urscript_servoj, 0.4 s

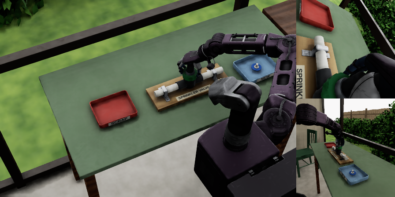R joints 102 55 -117 96 98 -35 -5, 543 -193 96, 0 -1 -100, 74 67 -1, 54, tips 13 5 105, 18 71 105, 3 72 105, -11 66 102, -23 67 92. Torso joints 665. Base. Camera -408 508 1388, 55 -30 -78, -49 -87 -2
servoj([1.7737, 0.9531, -2.0447, 1.6752, 1.7080, -0.6175, -0.0855])
rq_move(86)
set_thumb([0.013, 0.005, 0.105])
set_index([0.018, 0.071, 0.105])
set_middle([0.003, 0.072, 0.105])
set_ring([-0.011, 0.066, 0.102])
set_little([-0.023, 0.067, 0.092])
set_torso([0.665])
set_base([0.000, 0.000, 0.0000])

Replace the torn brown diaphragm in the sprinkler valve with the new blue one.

servoj([1.5245, 0.8364, -1.6794, 1.2709, 2.1810, -1.1315, -1.1988])
rq_move(135)
set_thumb([0.013, 0.023, 0.103])
set_index([0.018, 0.062, 0.105])
set_middle([0.003, 0.066, 0.105])
set_ring([-0.010, 0.063, 0.102])
set_base([0.000, 0.000, -0.0001])
